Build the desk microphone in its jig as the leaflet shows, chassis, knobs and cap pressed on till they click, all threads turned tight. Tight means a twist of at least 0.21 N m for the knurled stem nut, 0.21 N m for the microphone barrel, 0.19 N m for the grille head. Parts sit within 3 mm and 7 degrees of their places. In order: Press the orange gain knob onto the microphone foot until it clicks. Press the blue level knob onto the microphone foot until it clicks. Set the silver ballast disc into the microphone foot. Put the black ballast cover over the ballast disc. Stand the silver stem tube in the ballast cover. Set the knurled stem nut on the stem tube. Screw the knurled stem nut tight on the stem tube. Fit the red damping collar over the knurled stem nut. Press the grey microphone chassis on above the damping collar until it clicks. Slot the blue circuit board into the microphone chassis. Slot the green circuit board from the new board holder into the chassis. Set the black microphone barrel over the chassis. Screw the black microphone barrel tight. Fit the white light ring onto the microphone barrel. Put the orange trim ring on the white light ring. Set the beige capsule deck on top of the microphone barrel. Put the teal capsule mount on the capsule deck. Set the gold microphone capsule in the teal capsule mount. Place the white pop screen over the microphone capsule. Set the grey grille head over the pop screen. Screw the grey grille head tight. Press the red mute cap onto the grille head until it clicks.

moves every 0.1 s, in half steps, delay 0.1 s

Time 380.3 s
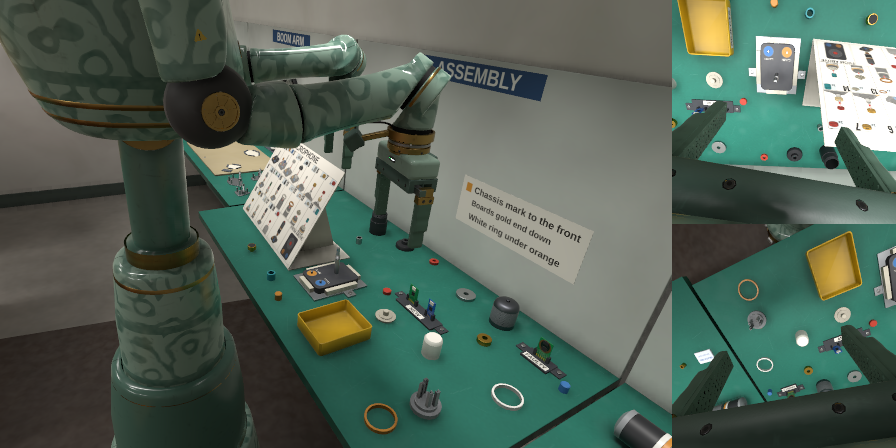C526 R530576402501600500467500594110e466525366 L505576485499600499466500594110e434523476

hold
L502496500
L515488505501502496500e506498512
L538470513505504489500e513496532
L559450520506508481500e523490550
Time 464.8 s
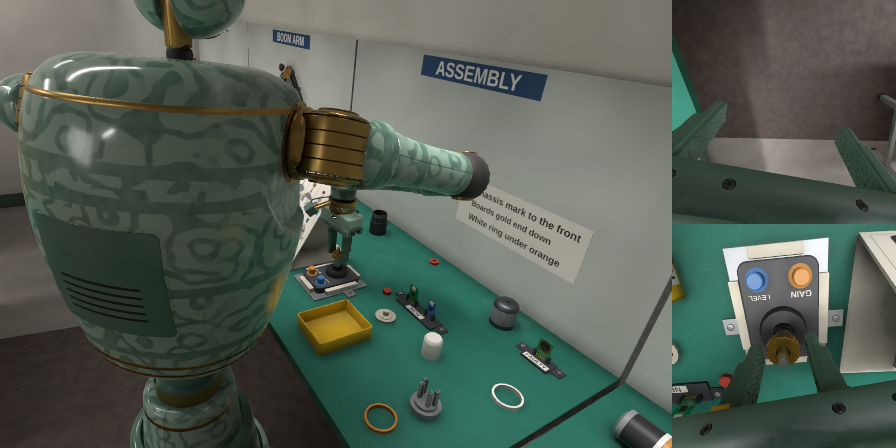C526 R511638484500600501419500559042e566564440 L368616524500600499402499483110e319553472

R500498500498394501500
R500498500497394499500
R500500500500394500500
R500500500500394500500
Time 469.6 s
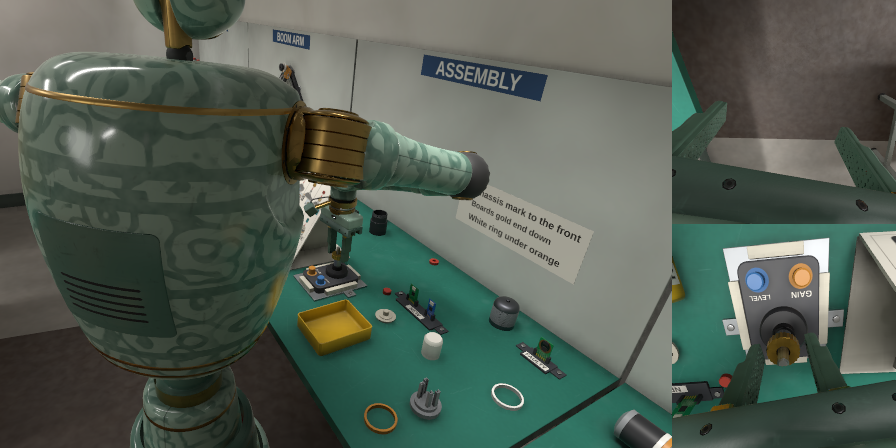C526 R512639484500600501419500559042e566565440 L368616524500600499402499483110e319553472

R500500500500394500500
R500500500500394500500
R499500498500394500500
R499498498500394500500
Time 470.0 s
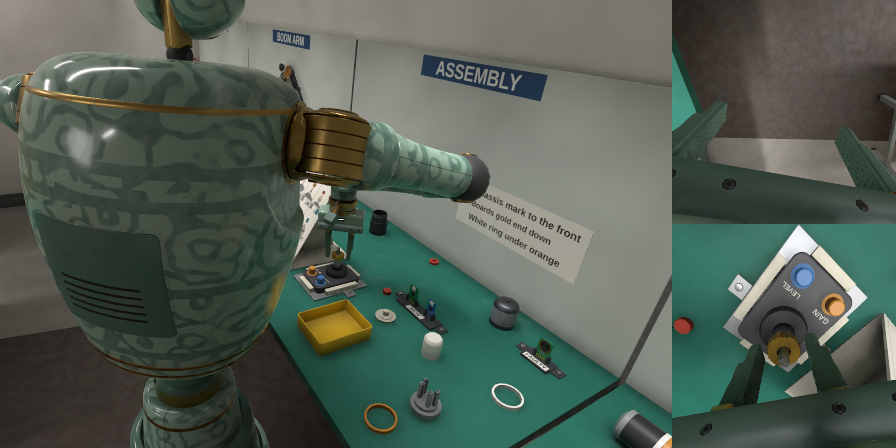C526 R511639484500600501402500482042e566566439 L368616524500600499402499483110e319553472

R500498500499394498500
R502500499499394498500
R500500500500394500500
R500500500500394500500
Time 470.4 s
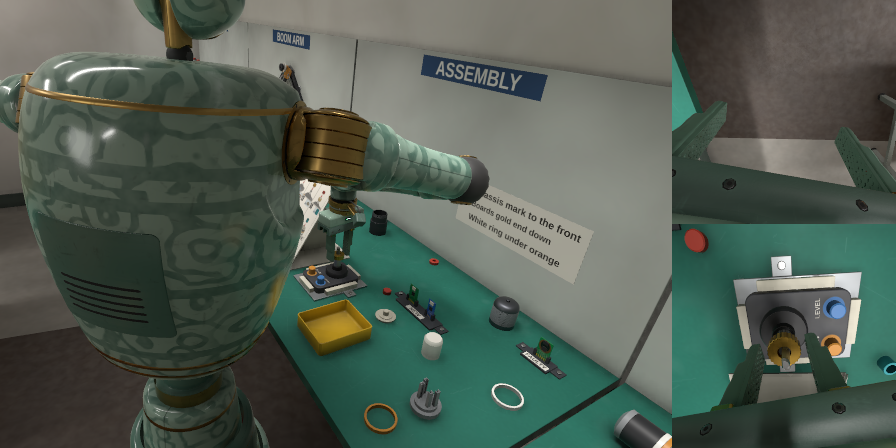C526 R512639484500600501437501422042e566567439 L368616524500600499402499483110e319553472

R499500498500394500500
R499498498500394500500
R500498500500394500500
R500500500500394500500e499496503
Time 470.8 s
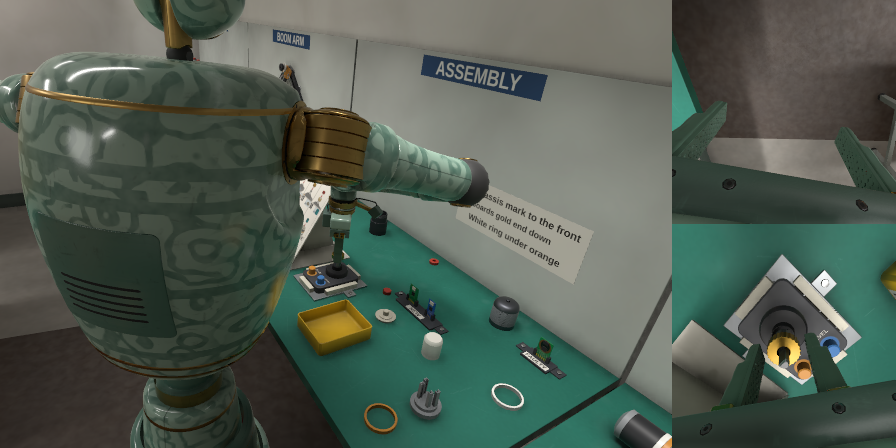C526 R511639484500600501512501401042e566568438 L368616524500600499402499483110e319553472

R500500500500394500500
R500498500500396500500
R501500497500398500500
R502500499500414500500
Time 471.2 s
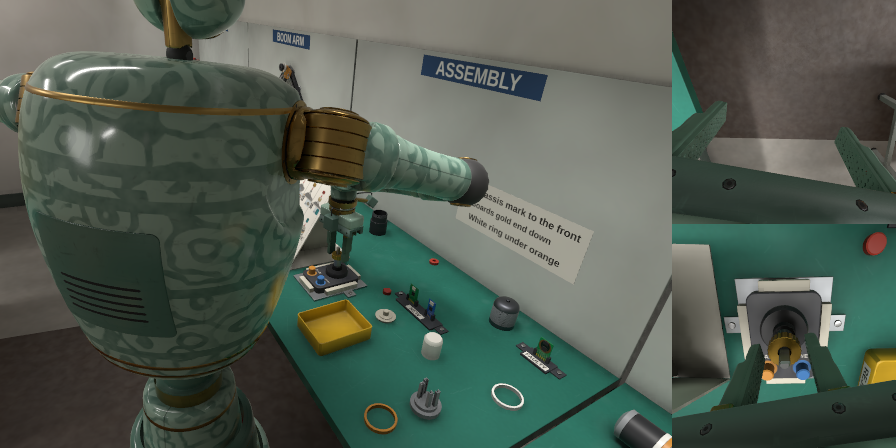C526 R512639484500600500580500439042e566568438 L368616524500600499402499483110e319553472

R500498500500440500477
R499498498500476500500
R499500498500510500500
R499500498500554500500
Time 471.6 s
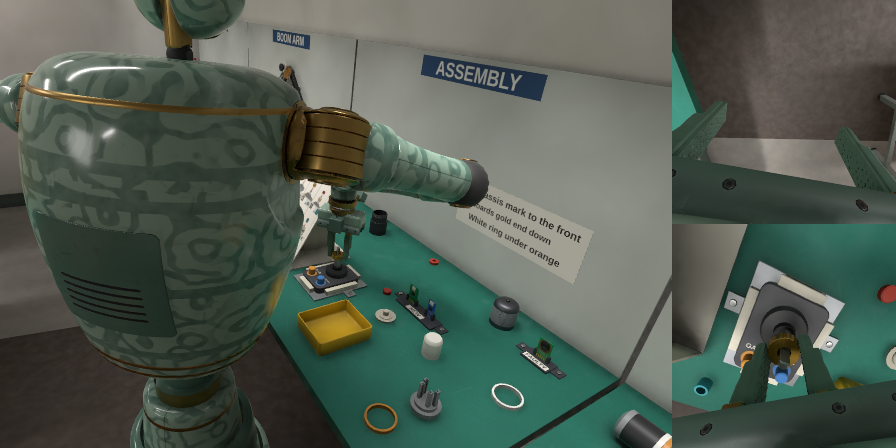C526 R512639484500600500591500458030e566568438 L368616524500600499402499483110e319553472

R499500498500588500500
R499500498500604500500
R499500498500606500500
R500500500500606500500
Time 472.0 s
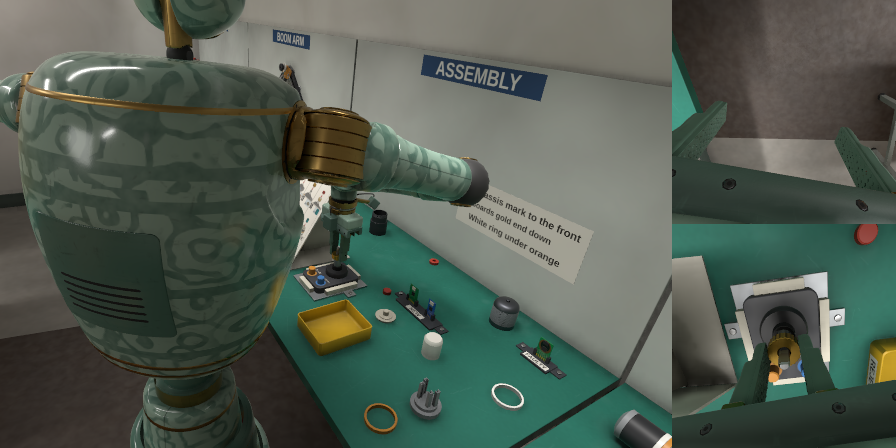C526 R512639484500600500540500408030e566567438 L368616524500600499402499483110e319553472

R500500500500606500500
R500500500500606500500
R500500500500606500500
R500500500500606500500
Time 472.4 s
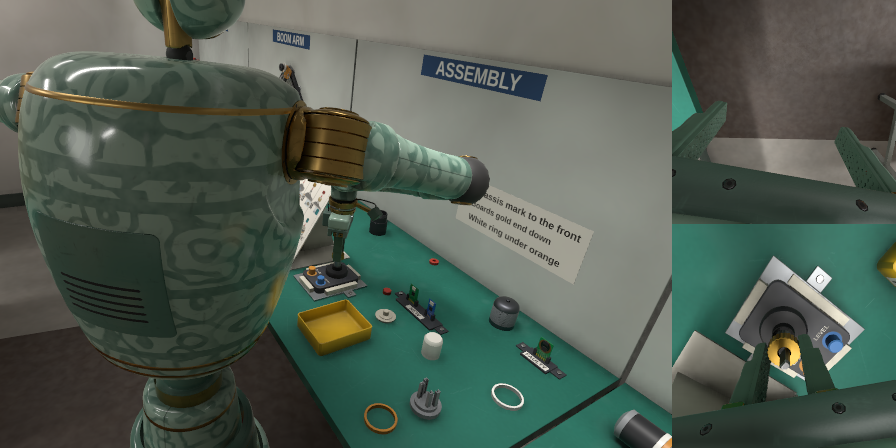C526 R512639484500600501452500412030e566566439 L368616524500600499402499483110e319553472

R500500500500606500500
R500500500500608500500
R500500500500606500500
R500500500500606500500
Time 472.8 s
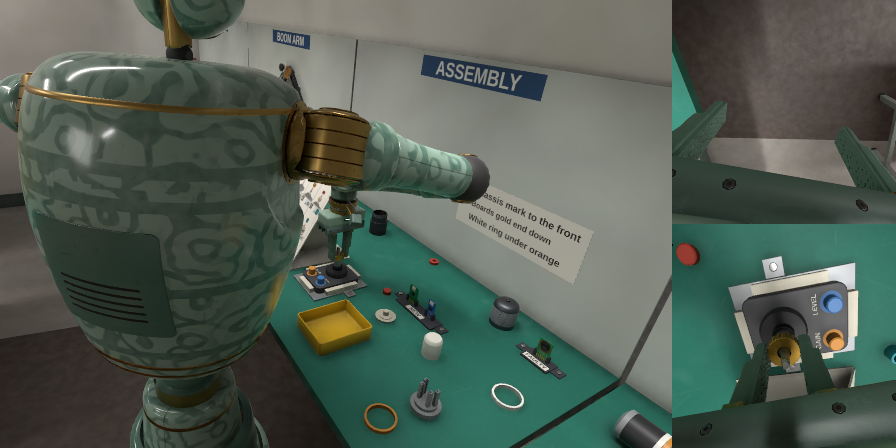C526 R512639484500600501407500464030e566566439 L368616524500600499402499483110e319553472

R500500500500606500500
R500500500499606498500
R500500500499606498500
R500500500500606500500
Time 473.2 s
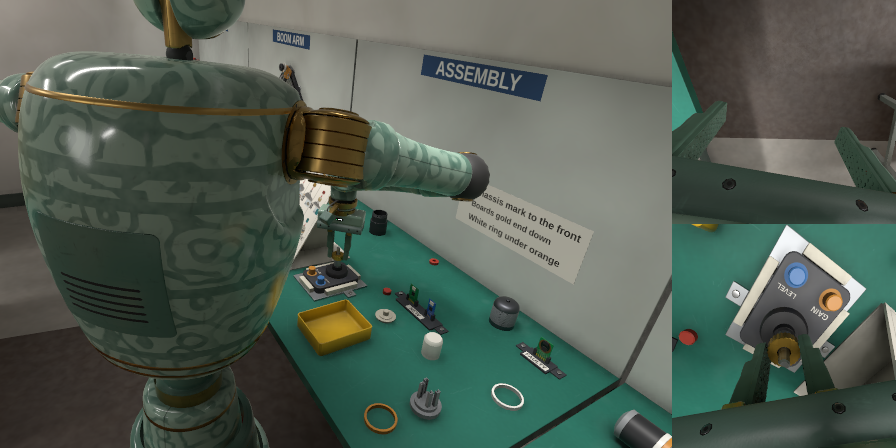C526 R512639484500600500410500543029e566565440 L368616524500600499402499483110e319553472

R500500500502602499500
R500500500502584499500
R500500500500562500500
R500500500500534500500
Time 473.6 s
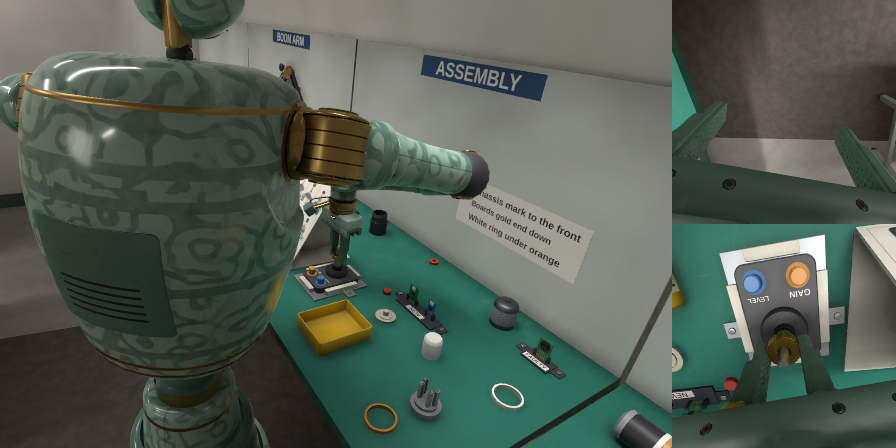C526 R512639484500600500453500588029e566564440 L368616524500600499402499483110e319553472

hold
hold
R500500500500492500513
R500500500500478500500
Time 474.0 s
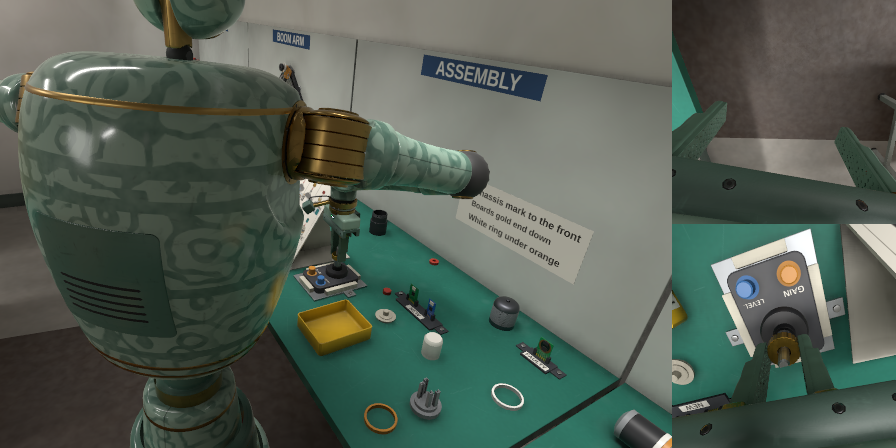C526 R512639484500600500453500588042e566564440 L368616524500600499402499483110e319553472

R500500500500444500500
R500498500500412500500
R499498498500398500500
R501500497500394500500
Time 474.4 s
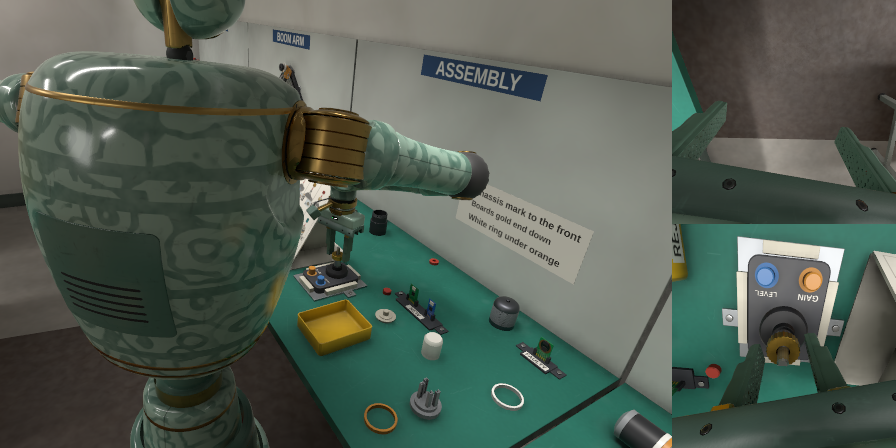C526 R511639484500600500414500551042e566565440 L368616524500600499402499483110e319553472

R501500497500394500500
R500500500500394500500
R500500500500394500500
R500500500500394500500
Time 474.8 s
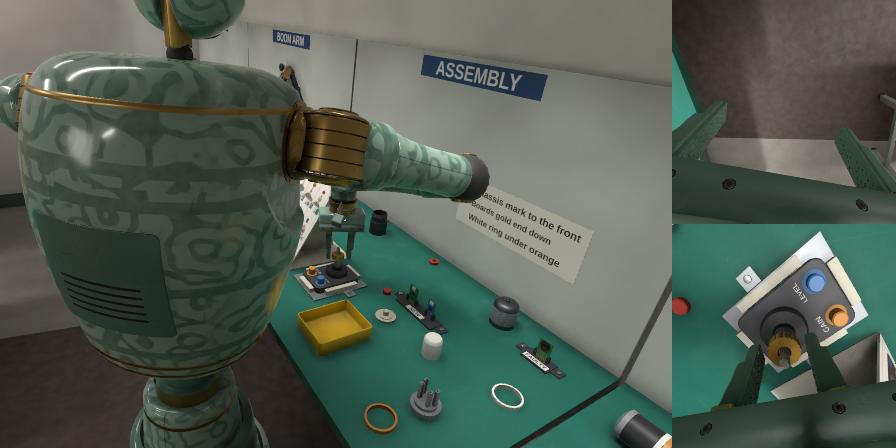C526 R512639484500600501404501472042e566566439 L368616524500600499402499483110e319553472

R499498498500394500500
R499498498500394500500
R500500500500394500500
R500500500500394500500
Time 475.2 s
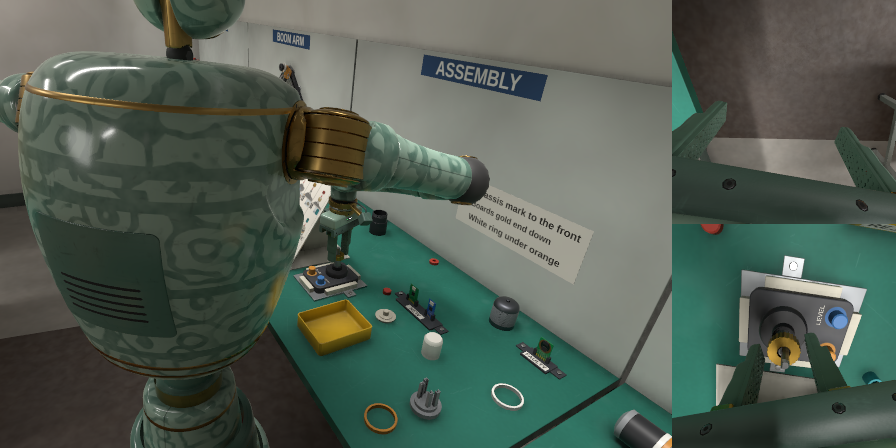C526 R512639484500600501463501407042e566567439 L368616524500600499402499483110e319553472

R500500500500394500500
R499500498500394500500
R499498498500394500500
R500498500500394500500
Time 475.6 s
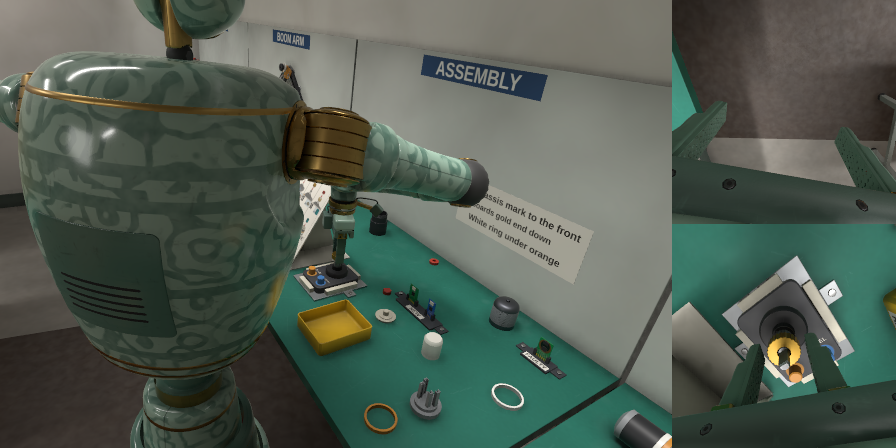C526 R511639484500600501532501405042e566568438 L368616524500600499402499483110e319553472

R500500500500394500500
R500500500500398500500
R502500499500416500500
R500500500500440500477
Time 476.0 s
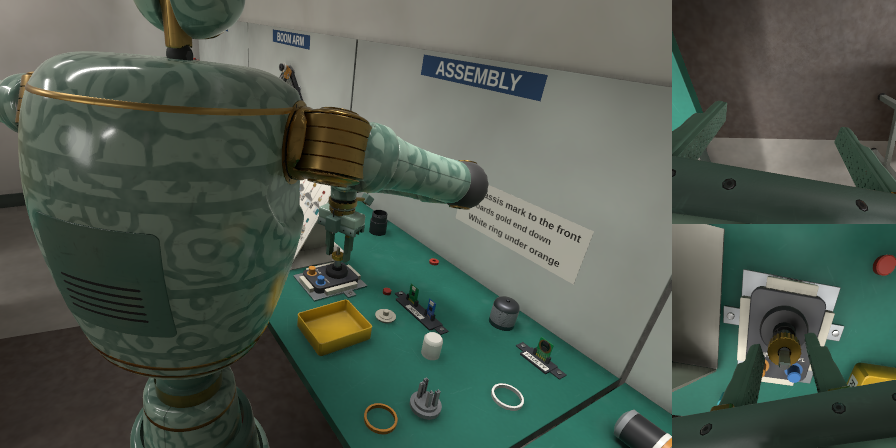C526 R512639484500600500590500456042e565569438 L368616524500600499402499483110e319553472

R500498500502474499500
R499498498502510499500
R499498498500552500500
R499498498500584500500
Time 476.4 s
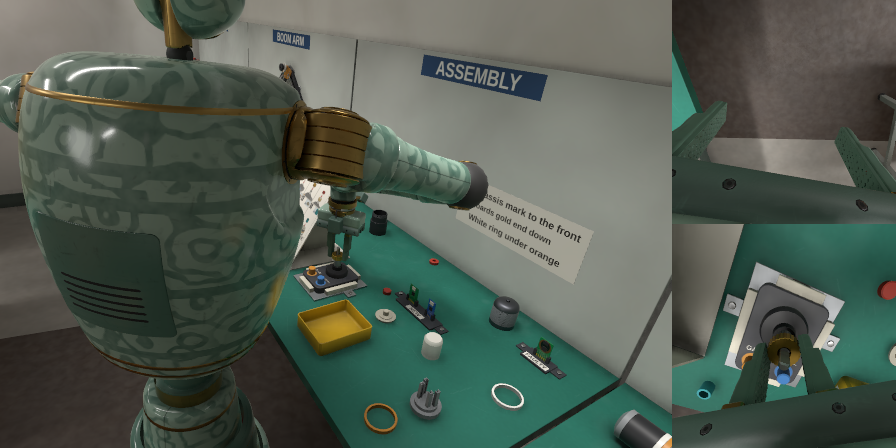C526 R512639484500600501585500447030e565569438 L368616524500600499402499483110e319553472

R499498498500598500500
R499498498500602500500
R499498498500602500500
R500498500500600500500
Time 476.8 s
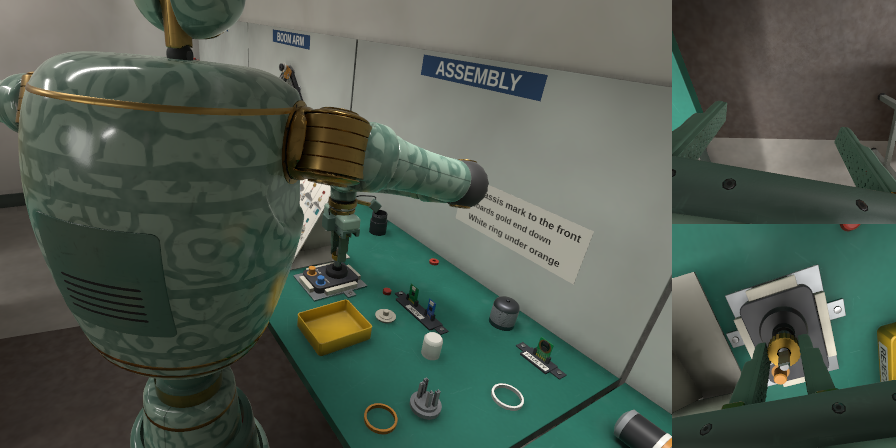C526 R512639484500600500524500403030e565568438 L368616524500600499402499483110e319553472

R500498500500600500500
R500498500502602499500
R500498500502600499500
R500498500500600500500
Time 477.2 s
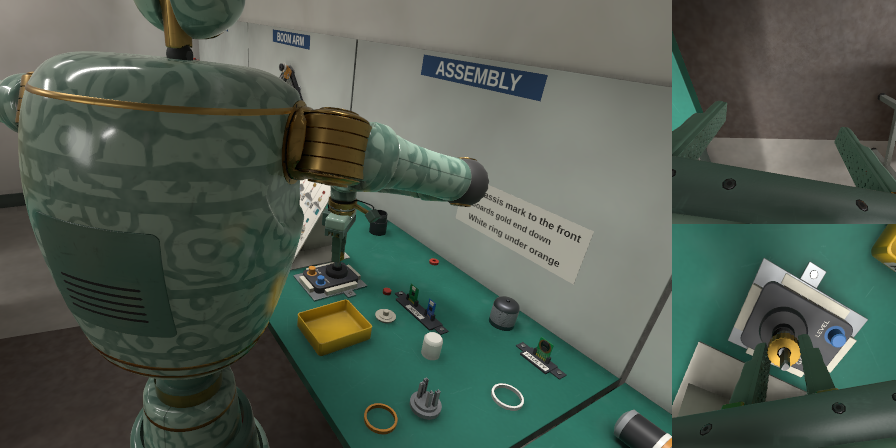C526 R512639484500600501451501413030e566567439 L368616524500600499402499483110e319553472

R500498500500602500500
R500498500500602500500
R500498500502600499500
R500498500502596499500e501490504
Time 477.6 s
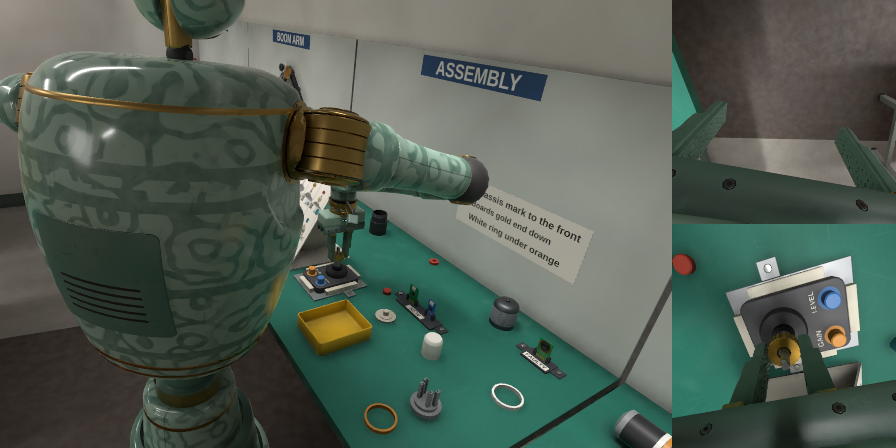C526 R512639484500600501402501481029e566566439 L368616524500600499402499483110e319553472

R500498500500582500500
R500498500500562500500
R500498500500534500500
hold
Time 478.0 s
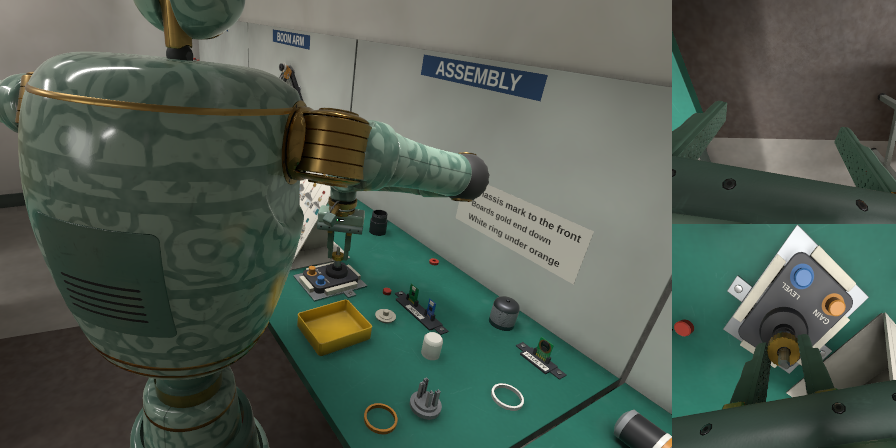C526 R512639484500600500402500518029e566565440 L368616524500600499402499483110e319553472

hold
R500498500500492500513
R500498500500484500500
R499500498500482500500
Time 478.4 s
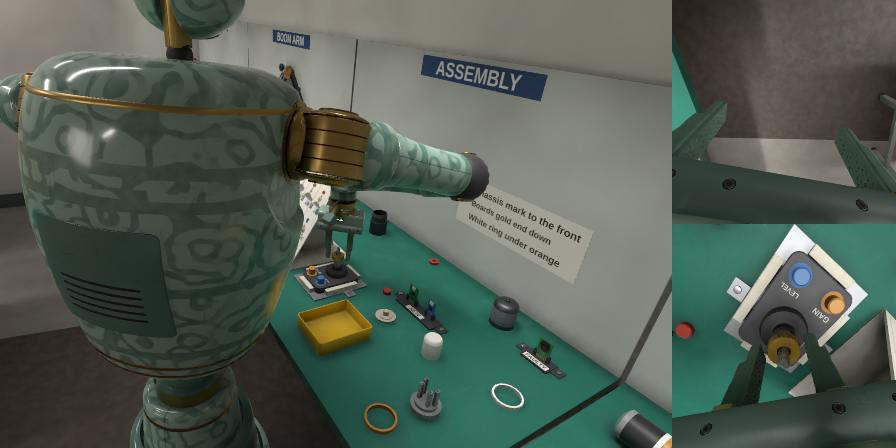C526 R512639484500600501401500513042e566565440 L368616524500600499402499483110e319553472

R499500498500478500500
R501500497500466500500
R502500499500458500477
R500498500500476500500
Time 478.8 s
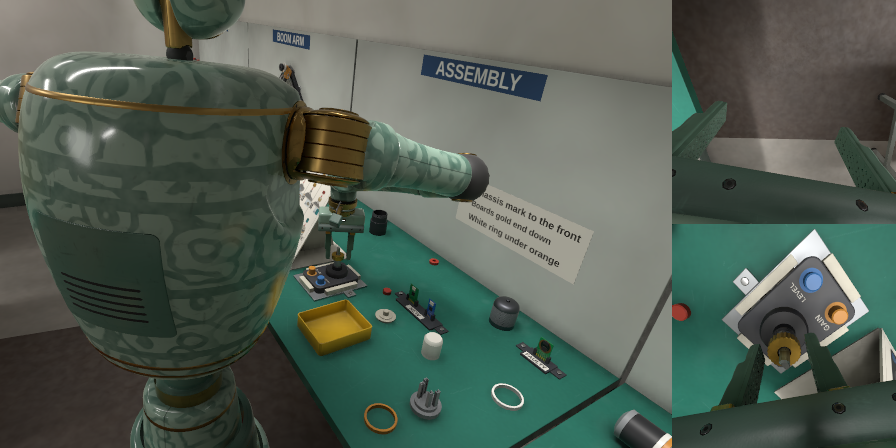C526 R512639484500600501401500489034e566566439 L368616524500600499402499483110e319553472

R500498500500504500500
R500498500500524500500
R500498500500536500500
R500498500500546500500
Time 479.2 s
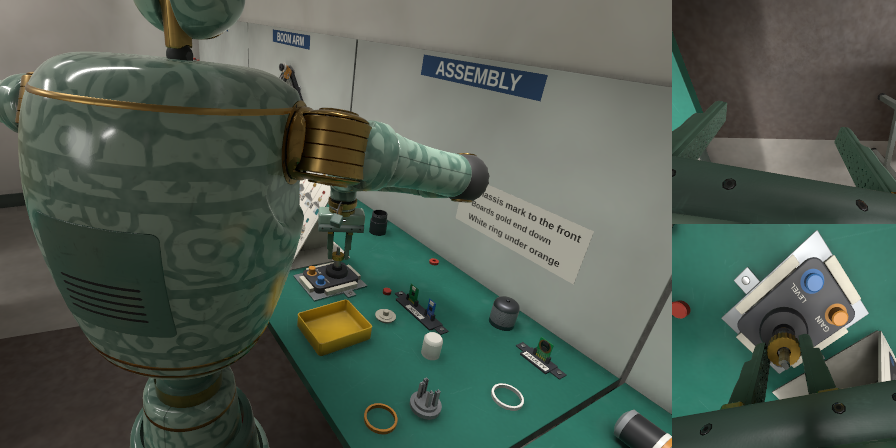C526 R512639484500600500400500507031e566566440 L368616524500600499402499483110e319553472

R500498500500550500500
R500498500500540500500
R499498498500530500500
R499498498500524500500
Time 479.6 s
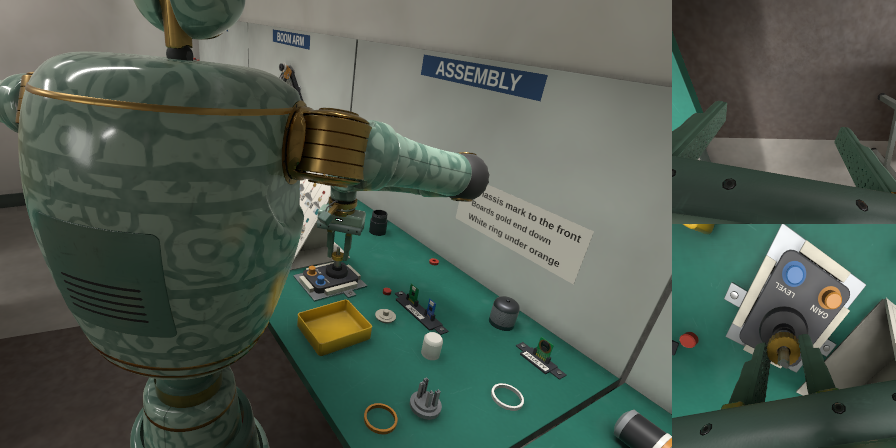C526 R512639484500600500405500532030e566565440 L368616524500600499402499483110e319553472

R499498498500522500500
R500498500500522500500
R500498500500524500500
R500498500502518499500
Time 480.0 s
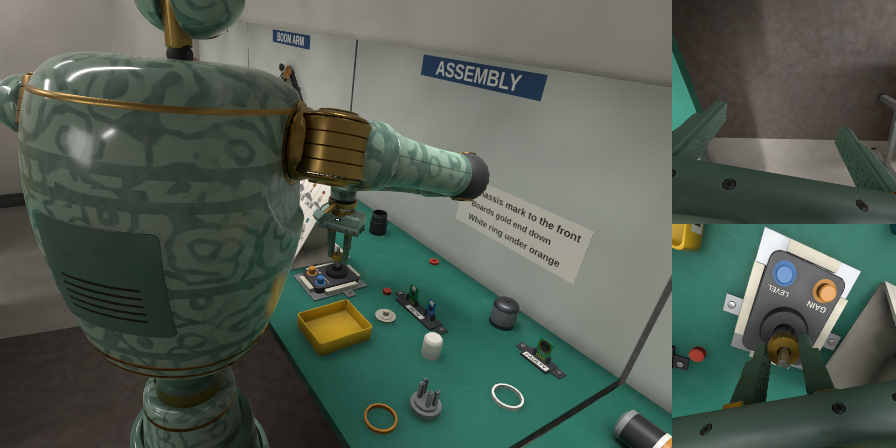C526 R512639484500600500412500548029e566565440 L368616524500600499402499483110e319553472

R500498500502512499500
R500500500500500500500
hold
hold
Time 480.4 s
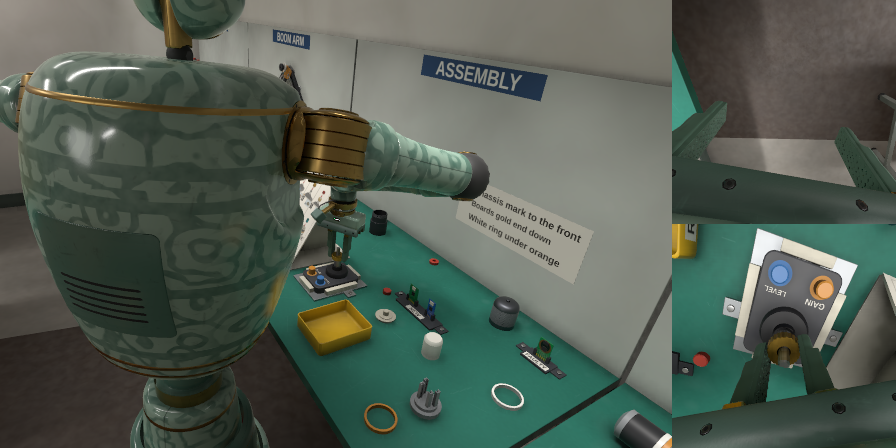C526 R512639484500600501413500549029e566565440 L368616524500600499402499483110e319553472

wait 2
R499500498500504500500
R499500498500508500500
R500500500500512500500
R500500500500514500500
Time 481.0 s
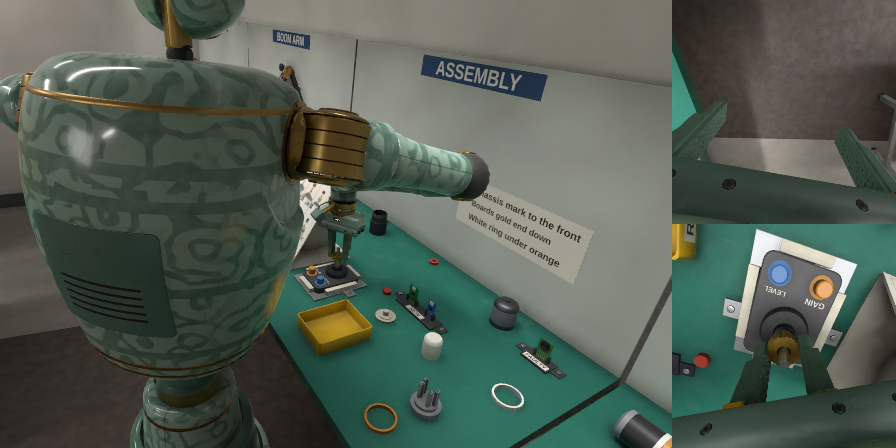C526 R512639484500600501415500552029e566565440 L368616524500600499402499483110e319553472

hold
hold
R500500500500506500521
hold
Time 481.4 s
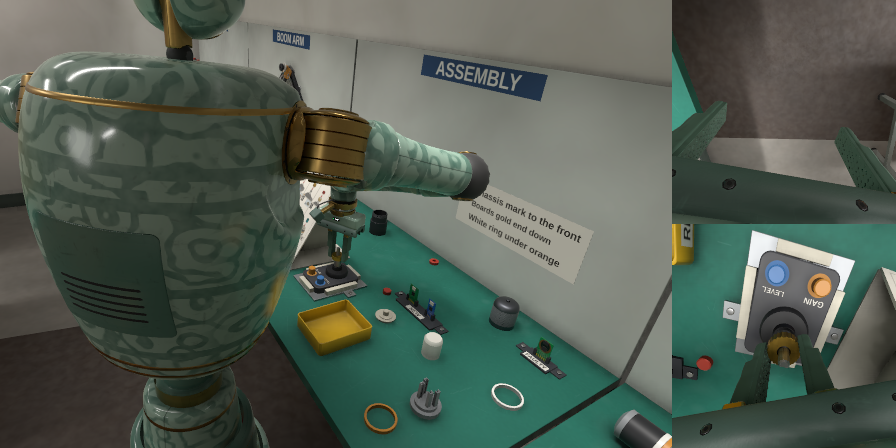C526 R512639484500600500417500556048e566565440 L368616524500600499402499483110e319553472

hold
hold
R499494498500500500500
R499476498
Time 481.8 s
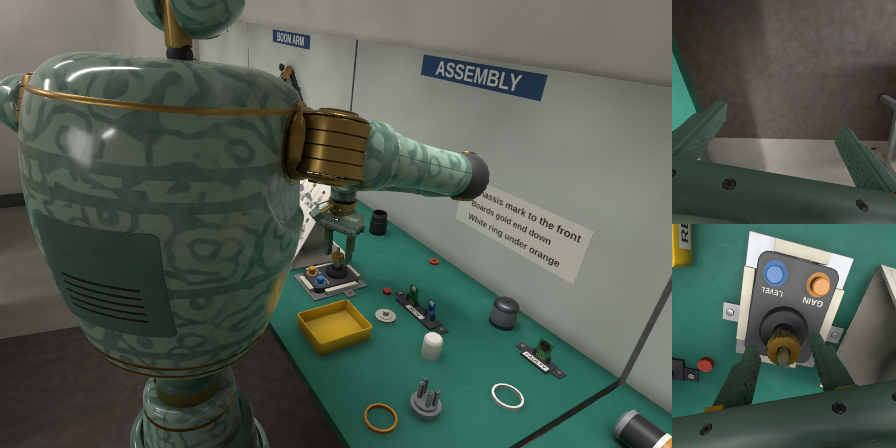C526 R511639484500600500417500556050e566565440 L368616524500600499402499483110e319553472

R500452500
R500432500
R506424500
R529434503503504497500
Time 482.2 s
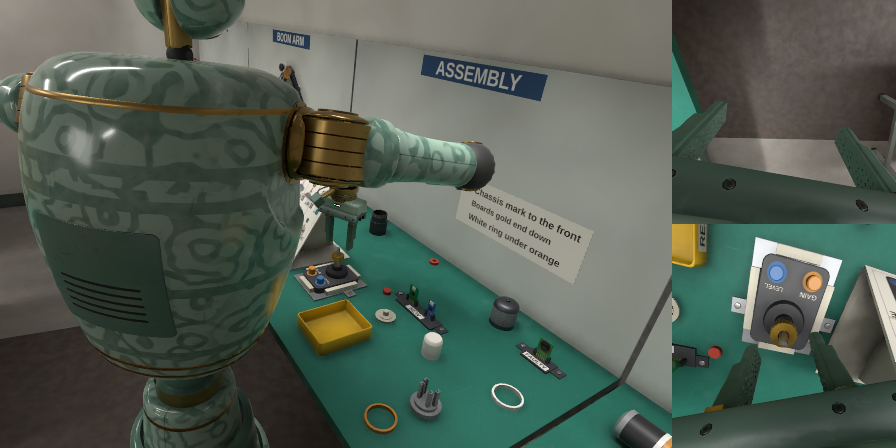C526 R512626484500600501417500556050e568557439 L368616524500600499402499483110e319553472

R559456507507508495495
R589484507509514494500
R610506510510516492500
R616514514513518488500
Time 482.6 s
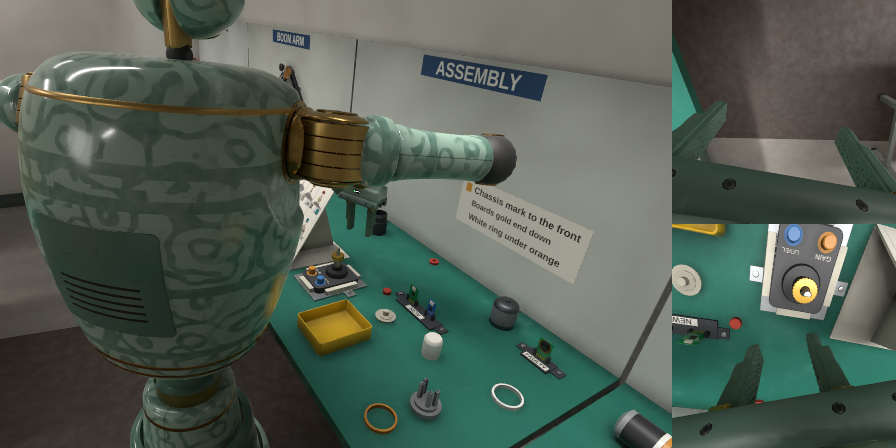C526 R530621485505600507423500564045e574554428 L368616524500600499402499483110e319553472

R617512518514520488500
R616510525513518488500
R611510535511516489500
R602522550511516489500
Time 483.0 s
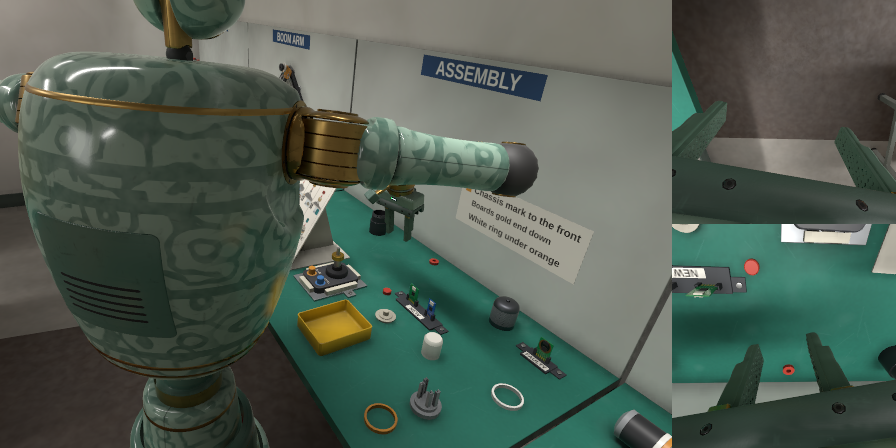C526 R558624492516598515433499575045e577554419 L368616524500600499402499483110e319553472

R589538561511516489500
R574558565510518487500
R563570565511520485500
R553574558511518485500
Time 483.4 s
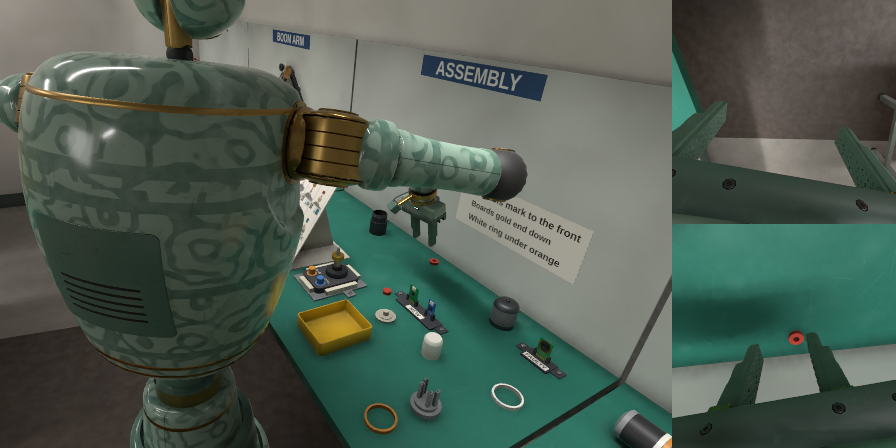C526 R575637505527594518445500583045e573560427 L368616524500600499402499483110e319553472

R543572549509514486500
R530556538508510488500
R517538526506508493500e478518530
R508520514
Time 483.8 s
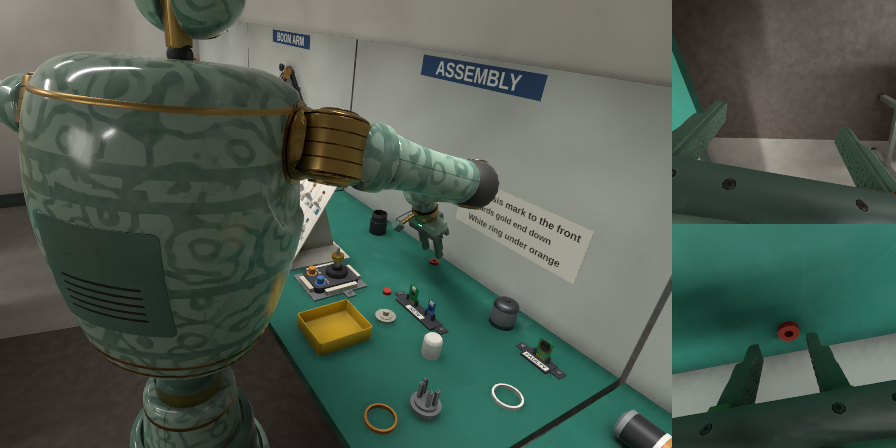C526 R581648512535592520451500587045e568567435 L368616524500600499402499483110e319553472

hold
R497500499502500499500
R497500499
hold
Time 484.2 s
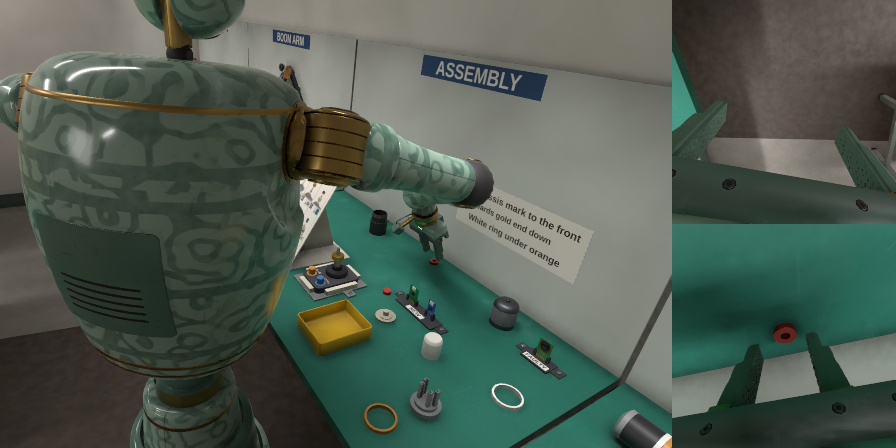C526 R581648513535591520451499587045e567567436 L368616524500600499402499483110e319553472

R499502503
R504514505
R509526507500498500500
R510528509
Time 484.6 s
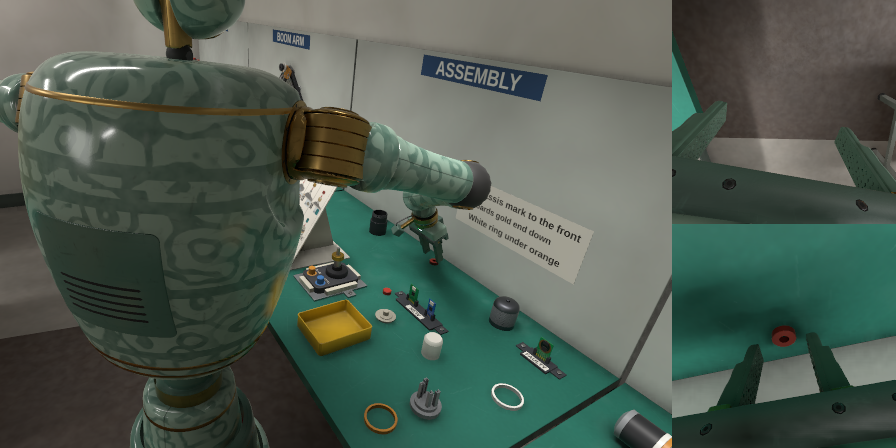C526 R583652514535591520451500587045e565569438 L368616524500600499402499483110e319553472

R509524507
R506514504
R503504501502500499476
hold
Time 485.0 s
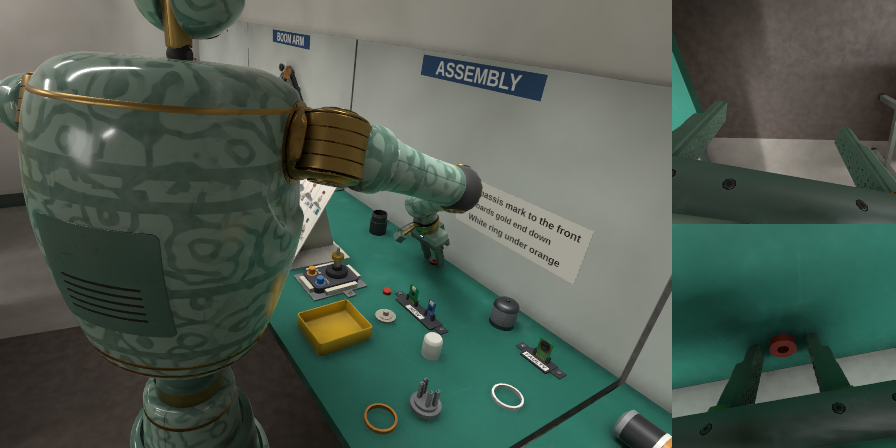C526 R584655515535591521451499587024e564571439 L368616524500600499402499483110e319553472

hold
hold
R499496498
R497478499
R496460500500498500500
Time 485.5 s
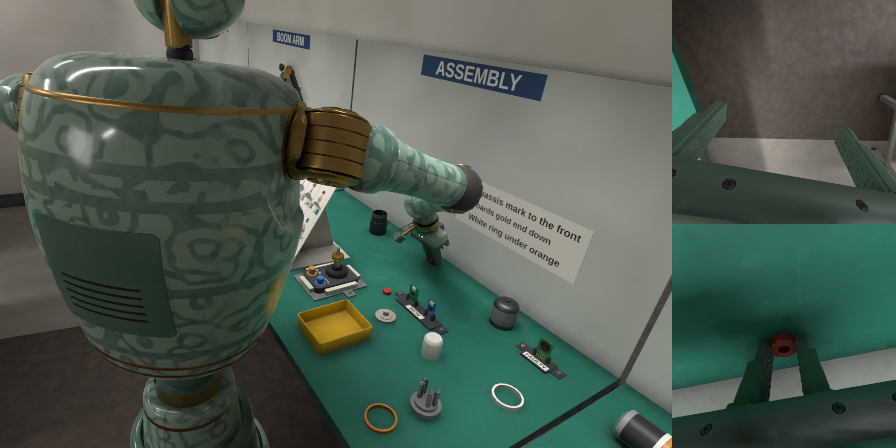C526 R584654515535591521450499587025e564570439 L368616524500600499402499483110e319553472

R480450499500486500500
R461448499498472501500
R443440497498460501500
R427432495500450500500
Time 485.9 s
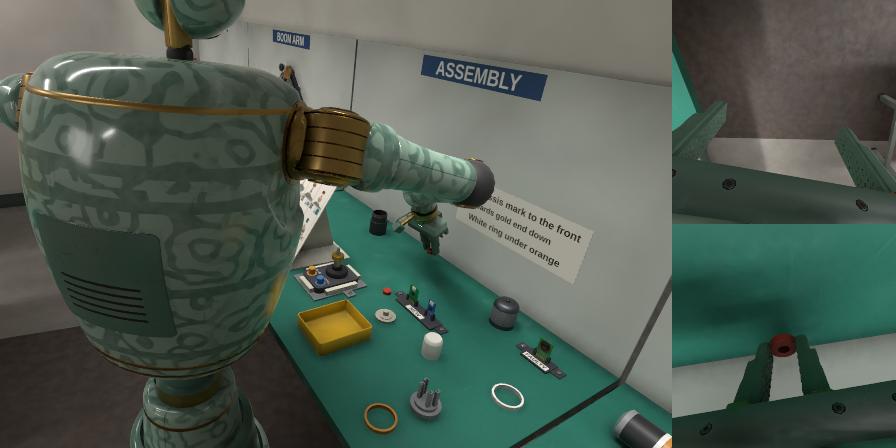C526 R576642515531591527435499576025e569565433 L368616524500600499402499483110e319553472

R417428497500444500500
R414428496498442501500e518464480
R414426496499442503500
R413426494501442502500
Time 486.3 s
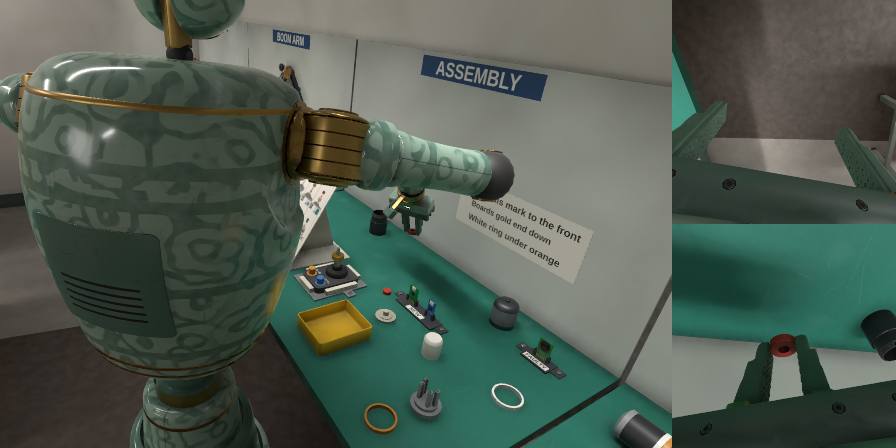C526 R557626514517591538409499542025e573557428 L368616524500600499402499483110e319553472

R413426494500442500500
R413428494498444501500
R421434495498448501500
R431442495500454500500
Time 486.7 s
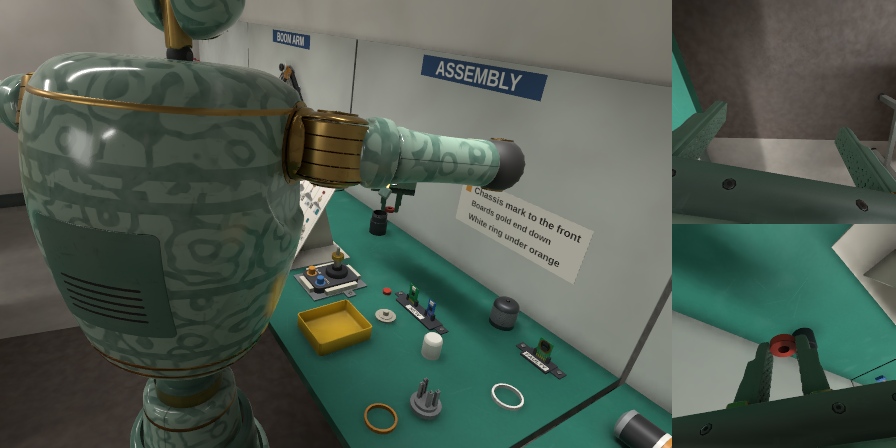C526 R541612513502591541400500506025e574552428 L368616524500600499402499483110e319553472

R448456495500464500500
R464470497501476502500
R482484499501488502500
hold
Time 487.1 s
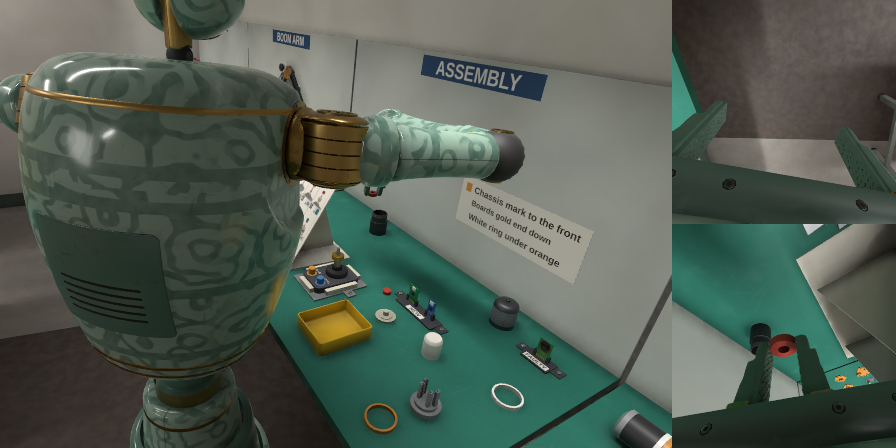C526 R531603513493591541402500483025e574550429 L368616524500600499402499483110e319553472

hold
hold
B500501497
B500504487
B500508472
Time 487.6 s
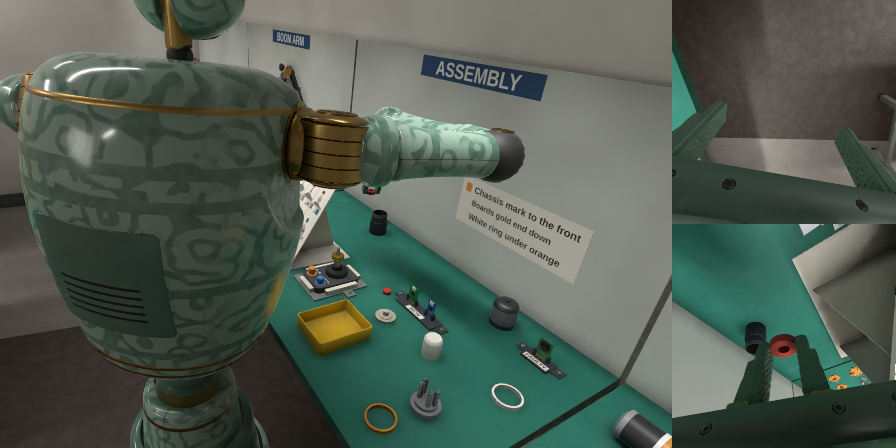C526 R531603512492591541401500483025e574550427 L369616525500600499401499483110e319553475

B500511459
B501514448
B501517438
B501519431
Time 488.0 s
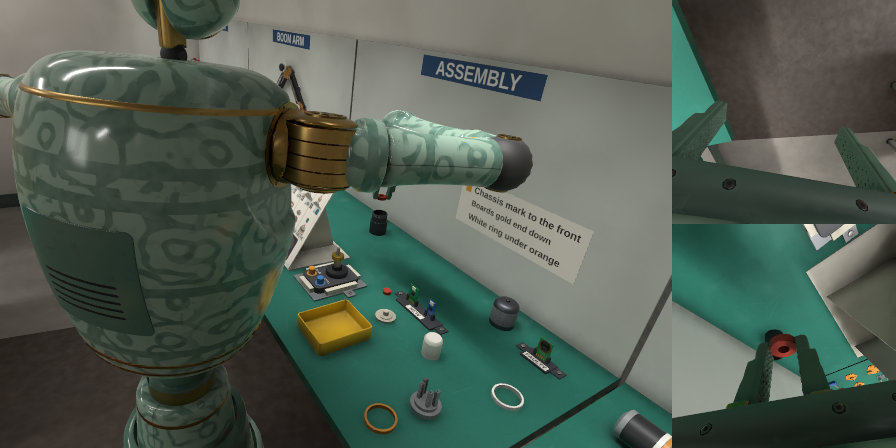C526 R542603498499591542400500499025e570550408 L384616536499600499400499500110e326553494

B501520428
B501520429
B501520431
B501518437
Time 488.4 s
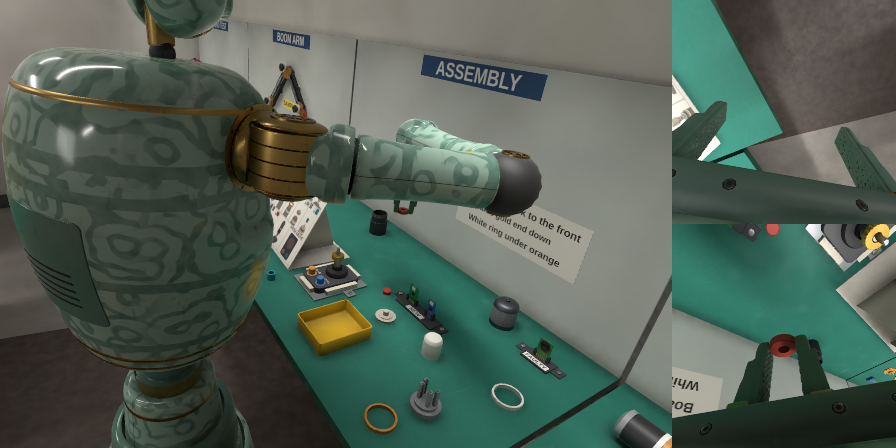C526 R551603479507591541402500518025e560550383 L403616547499600499402499519110e341553520

B501515445
B500512457
B500509470
B500505483
